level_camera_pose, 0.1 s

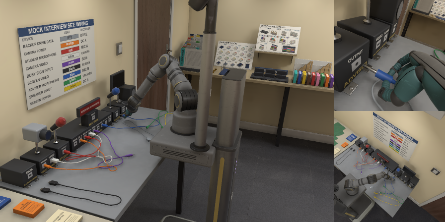R -228 774 1861, -48 86 17, 34 0 94, 4, tips 15 27 90, 15 49 91, 5 38 53. Base. Camera 806, 1 36 93, 100 -4 0
R443693715452586517534500594004t500500500i500500500m500500500 B500500500

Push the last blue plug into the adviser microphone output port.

R443693715452586517534500594000t501508496i502492495
